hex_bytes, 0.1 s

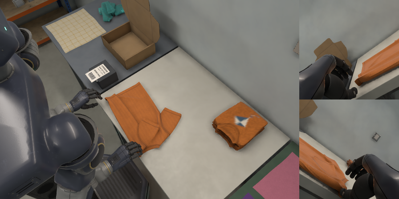R -153 1000 387, 56 71 42, 57 -70 43, 33, tips 15 21 125, 21 69 125, 4 69 125, -12 69 122, -28 72 109. L -353 999 659, 56 71 42, -57 70 -43, 30, tips 15 -24 124, 21 -69 125, 4 -69 125, -12 -70 122, -28 -72 109. Base. Camera 1046, -7 83 55, 100 8 0

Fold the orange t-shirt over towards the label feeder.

7F98367B288E805804AE08008008008008008008008008008008008008008008007FA7C87B27747F480AAF9800800800800800800800800800800800800800800800800800800
